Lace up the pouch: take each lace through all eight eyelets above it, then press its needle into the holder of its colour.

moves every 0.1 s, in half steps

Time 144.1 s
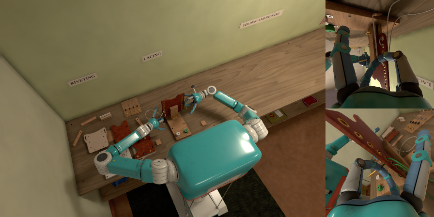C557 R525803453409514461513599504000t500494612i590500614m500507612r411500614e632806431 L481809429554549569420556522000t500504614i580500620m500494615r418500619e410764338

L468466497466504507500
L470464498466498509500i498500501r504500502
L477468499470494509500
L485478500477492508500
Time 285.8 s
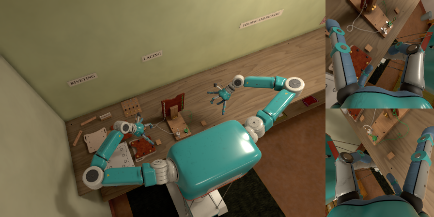C557 R574788441441577475571564529050t500468612i595500610m500531612r405500610e671732426 L464787395558577527571436529050t500532612i593500611m500468612r404500608e408746313

hold
hold
hold
hold
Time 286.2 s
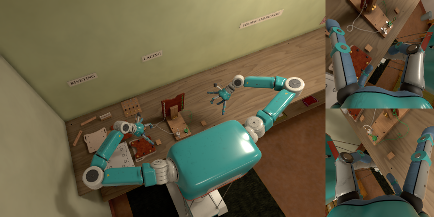C557 R574788441441577475571564529050t500468612i595500610m500531612r405500610e671732426 L464787395558577527571436529050t500532612i593500611m500468612r404500608e408746313

done
